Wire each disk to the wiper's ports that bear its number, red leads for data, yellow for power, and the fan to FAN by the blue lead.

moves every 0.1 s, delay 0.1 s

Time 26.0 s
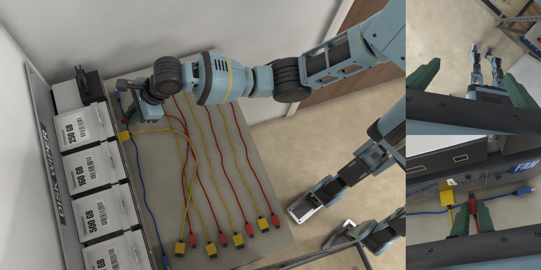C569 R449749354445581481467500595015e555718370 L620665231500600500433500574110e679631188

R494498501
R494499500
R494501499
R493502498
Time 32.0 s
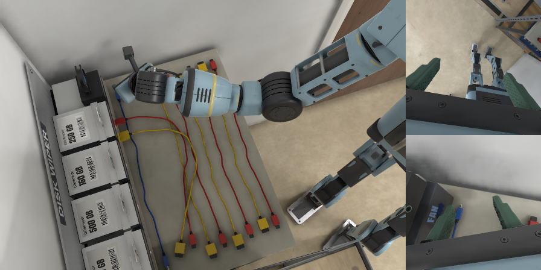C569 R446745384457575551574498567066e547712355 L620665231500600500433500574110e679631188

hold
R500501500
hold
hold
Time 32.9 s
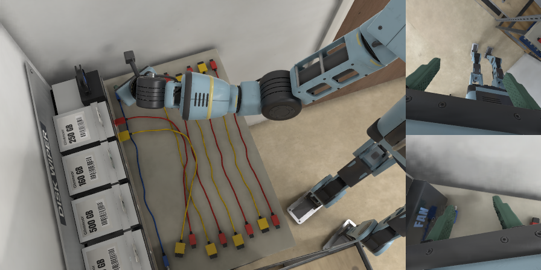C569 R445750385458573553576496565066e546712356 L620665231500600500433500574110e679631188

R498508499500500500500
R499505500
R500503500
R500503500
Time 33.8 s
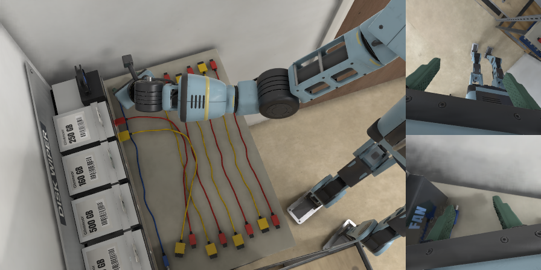C569 R444753385457573553575496566066e545711356 L620665231500600500433500574110e679631188

R515503505
R514503505
R512502504500500499497
R508498502
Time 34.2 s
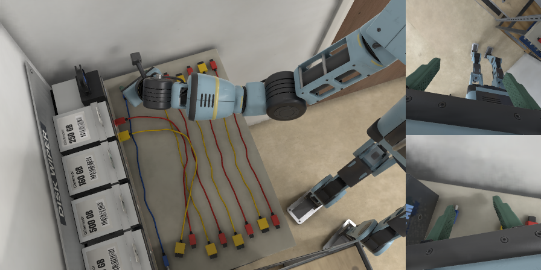C569 R449753387457573553575497566066e550715357 L620665231500600500433500574110e679631188

R503494499500501498480
R497492493498502498500
R492494487496503498478
R490497483494504497500
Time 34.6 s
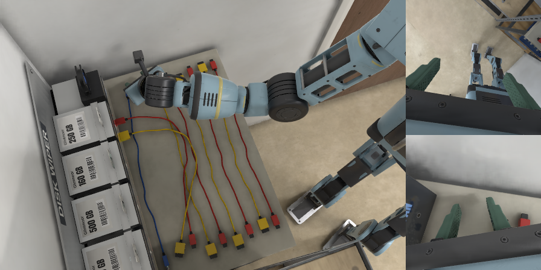C569 R451751386459574553576496565045e551715356 L620665231500600500433500574110e679631188

R489498481493504497493
R490499484493504498500
R493500488495503498500
R497501493497502499500
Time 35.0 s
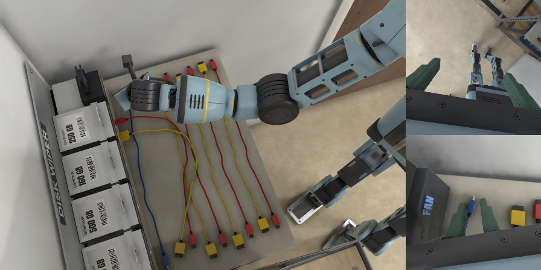C569 R446750378465581548580499561024e543708352 L619665231500600500433500574110e679631188

R499500497
hold
R500500500
hold
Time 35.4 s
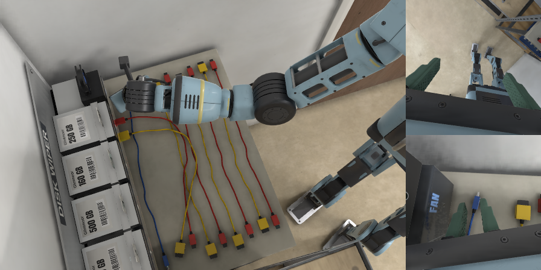C569 R445750376466582546581500559024e541707351 L620665231500600500433500574110e679631188

R500503501500502500500
R499505503500505500500
R499507505500507500500
R499510506500508500500
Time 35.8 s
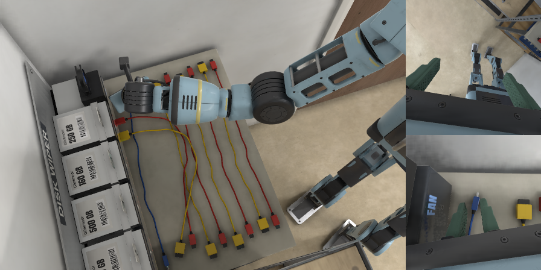C569 R445751377469582548583500555024e540706351 L620665231500600500433500574110e679631188

R499511505500506500500
R499508503500503501500
R500506501
R500504501
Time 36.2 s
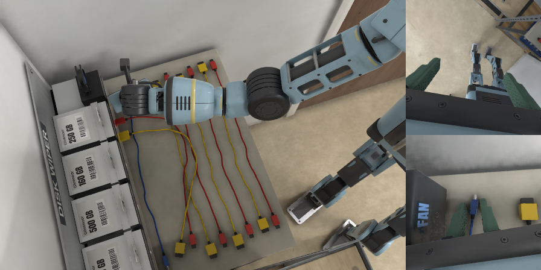C569 R445755379472582550587500549024e537703352 L619665231500600500433500574110e679631188

hold
R500500500
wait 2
R500500500500500499476
hold
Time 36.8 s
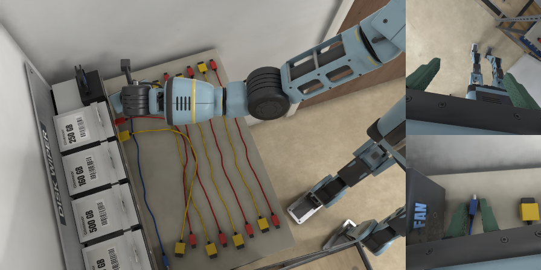C569 R445756379472582550587500549024e537703352 L620665231500600500433500574110e679631188

hold
hold
hold
R500496500
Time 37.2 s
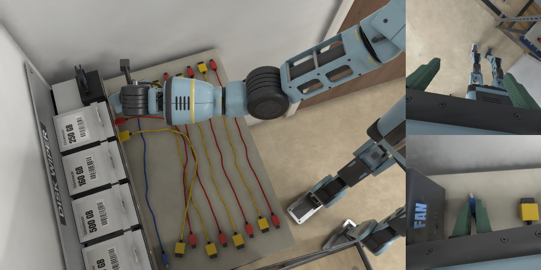C569 R445756379473582550587500549010e537702353 L620665231500600500433500574110e679631188

R500490500500498500500
R500485499500493500500
R500483499501486500500
R499485498501478500500
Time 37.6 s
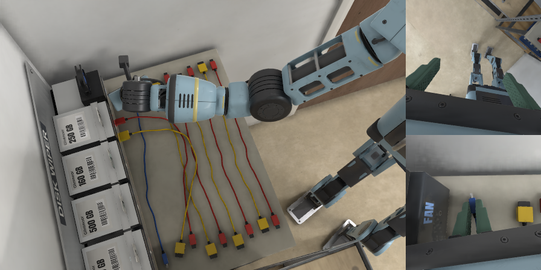C569 R445751379469582548583500555010e539704352 L619665231500600500433500574110e679631188

R500490497500471500500
R500492497500467500500
R501493497500466500500
R501493496500466500500
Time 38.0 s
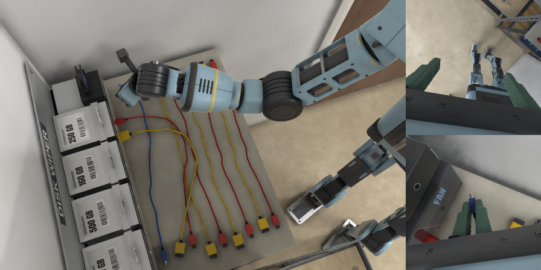C569 R445747377451582529551500586010e547713356 L620665231500600500433500574110e679631188

R502493496500466499500
R502495496501466499500
R503498496500467499500
R503503496500470499500
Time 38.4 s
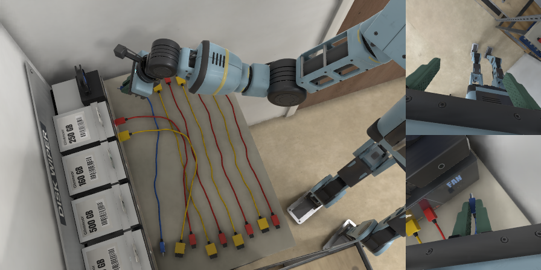C569 R446744376442582502502499600010e552717367 L620665231500600500433500574110e679631188

R502508496500474500500
R497511496500482500500
R492511496500491500500
R490508495500497500500
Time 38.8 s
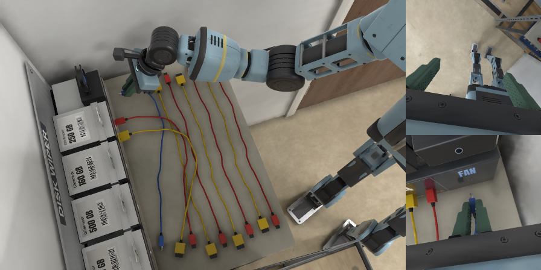C569 R445747374445582483469500595010e552716376 L620665231500600500433500574110e679631188

R491504496500499500500
R495501499
hold
R500500500
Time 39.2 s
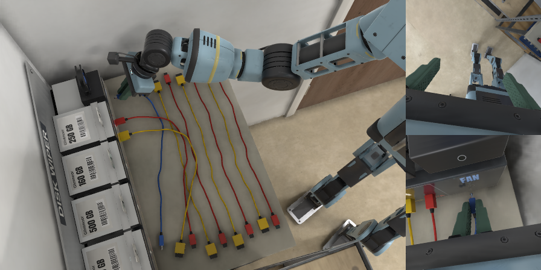C569 R442749373445582481467500595010e549713376 L619665231500600500433500574110e679631188

hold
R499500500
R497499501499500500500
R496498501499500501500
R496499501
R495500500
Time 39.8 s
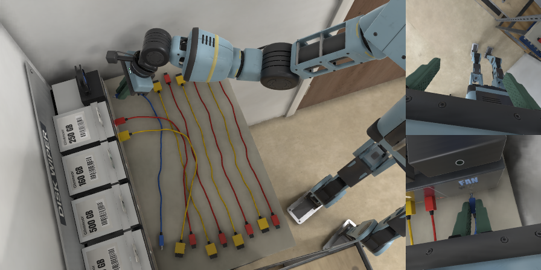C569 R441749373445581481467500595010e548713376 L619665231500600500433500574110e679631188

R494500499
R493501499
R493501499
R493501498
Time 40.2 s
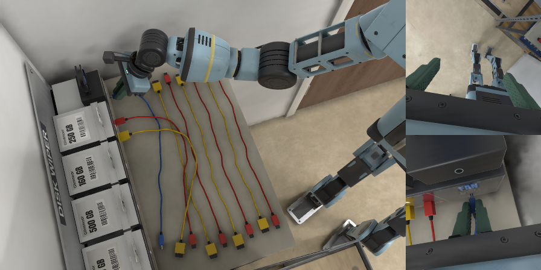C569 R439749373445581481467500595010e546711376 L619665231500600500433500574110e679631188

R491501498
R490502497
R490502497
R490502498
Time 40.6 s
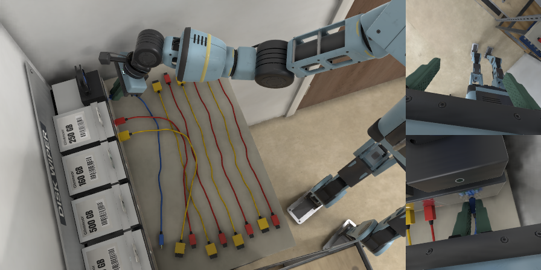C569 R437749372445581481467500594010e543709375 L620665231500600500433500574110e679631188

R491502498
hold
hold
R490503498
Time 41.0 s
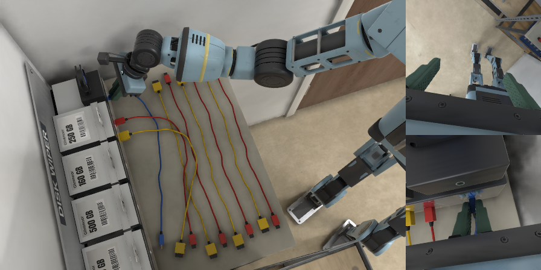C569 R437749372446582481467501594010e543708375 L620665231499600500433500574110e679631188

R489503497
R488503497
hold
hold
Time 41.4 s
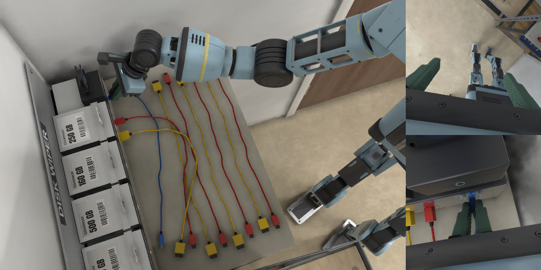C569 R437749372446582481467501594010e542708375 L621665231499600500433500574110e679631188

R493502498
R497502500
R499501500
R500501500
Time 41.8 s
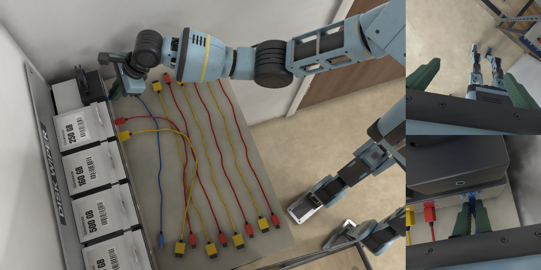C569 R437749372445581481467500594010e543709375 L620665231500600500433500574110e679631188

R500501500
hold
hold
hold
R501501500500500500510
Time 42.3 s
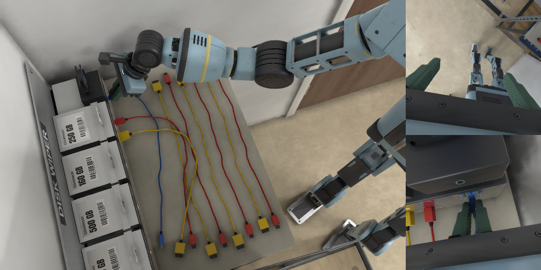C569 R437749372445581481467500594010e544709375 L620665231500600500433500574110e679631188

hold
hold
hold
R500499500
R501495500
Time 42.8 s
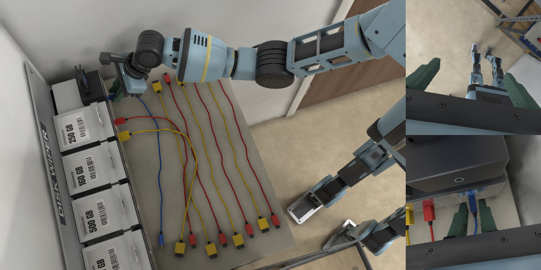C569 R437749372445581481467500595020e544710376 L620665231500600500433500574110e679631188

R504491501
R511485503
R518481503500499500504
R524482495500497500500e516512500
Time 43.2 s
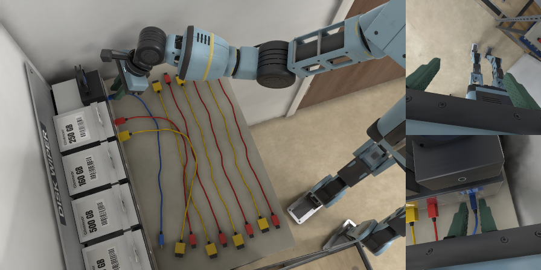C569 R439745373444581481467500595020e546711376 L619665231500600500433500574110e679631188

R526487482500493500500e517513496
R523493464501488500500e515512492
R519498449502484501500
R516500440502482501500
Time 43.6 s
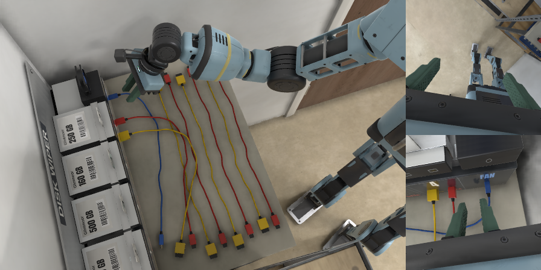C569 R450739366446581476458499591024e553717375 L620665231500600500433500574110e679631188

R515500438501481501500
R516500439501481501500
R516501438501481501500
R516500438502481501500e499500479
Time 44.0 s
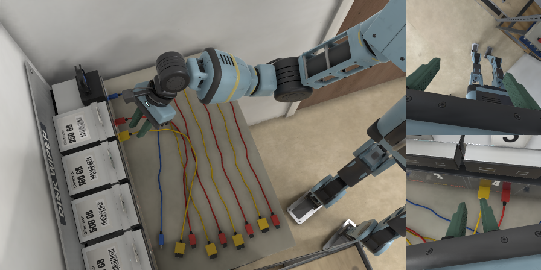C569 R457739339453581464434496575024e556719369 L620665231500600500433500574110e679631188

R516500439502481501500e497499477
R516501439501481501500e496497478
R516501440501482501500
R516501440501482501500
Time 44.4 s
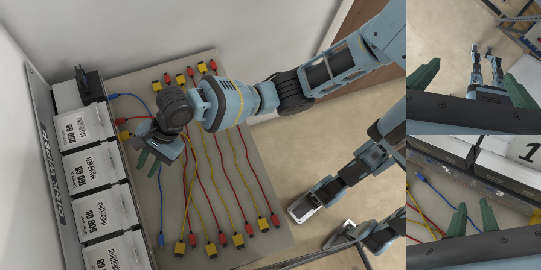C569 R465739312464581454416493553024e555719360 L619665231500600500433500574110e679631188

R516505442501483501500
R514513449501487501500
R512519456501492500500
R508519470500496500500
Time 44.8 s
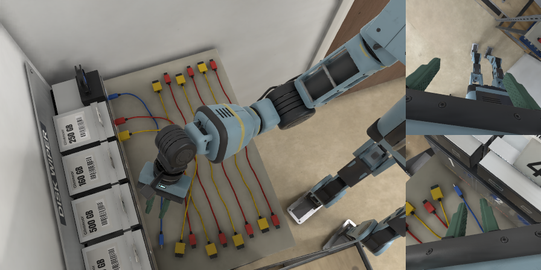C569 R472741287474581448405490531024e553716350 L619665231500600500433500574110e679631188

R504515483
R502509493
R501503498500500500500
R500500500
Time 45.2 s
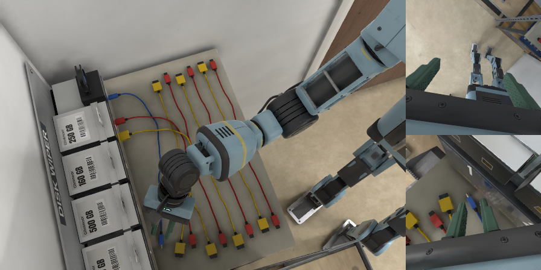C569 R474748277476581447404490527024e553715346 L619665231500600500433500574110e679631188

hold
hold
R499502499
R499505498
R499508496500499500500
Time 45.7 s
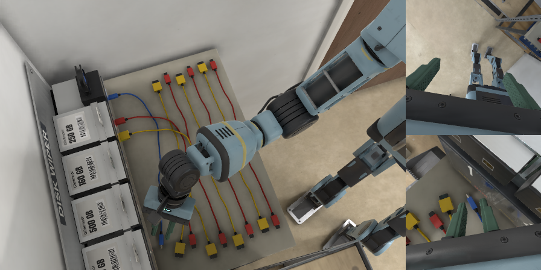C569 R474748277476581447404490527024e553715345 L620665231500600500433500574110e679631188

R499510495
R499510495
R499509497
R500506499
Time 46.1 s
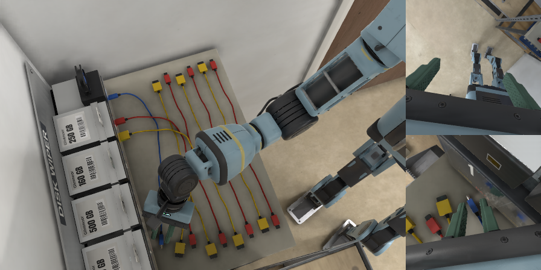C569 R474752275477581447404490526024e553714344 L619665231500600500433500574110e679631188

R500503499
R500502499
hold
hold
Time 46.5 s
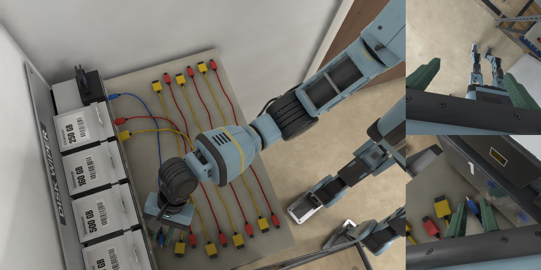C569 R474754275477581447404490526024e553714344 L620665231500600500433500574110e679631188

hold
R500500500500500500476
hold
hold
hold
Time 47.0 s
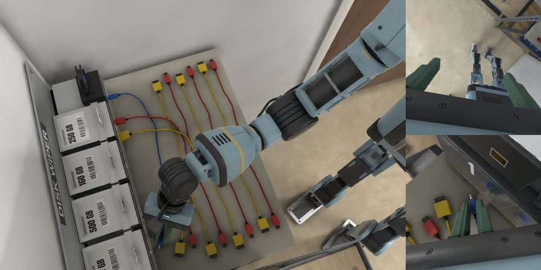C569 R474754274477581447404490526010e553714344 L620665231500600500433500574110e679631188

R500498501
R500492501
R498482505500502500500
R496472513500505500500e501502503
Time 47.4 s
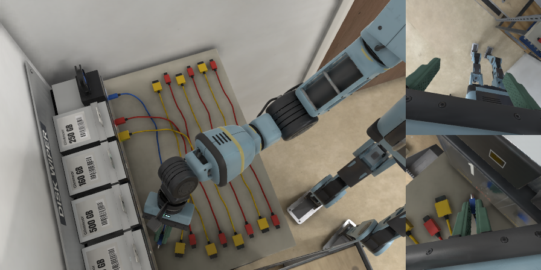C569 R474753275477582447404490526010e553714344 L619665231500600500433500574110e679631188

R494469526499509500500e503504508
R490473539499513499500e504506515
R486482550499517498500
R485493558499520498500
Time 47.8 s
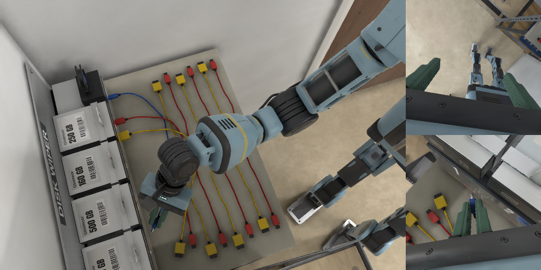C569 R471740286470581450408490539010e554716348 L620665231500600500433500574110e679631188

R484496561498521499500
R484497562498522499500
R484496563499522498500
R485493562499521498500e501501514
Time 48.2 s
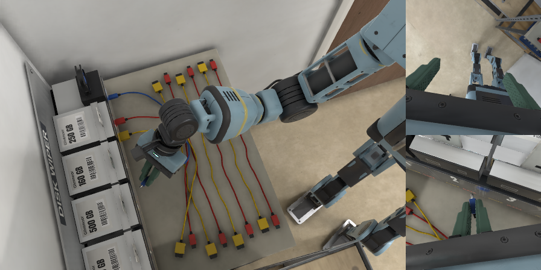C569 R463738312458581459425494566010e556719358 L620665231500600500433500574110e679631188

R485490562499521499500
R485489562499521499500
R485487562499519498500
R486486561499516499500
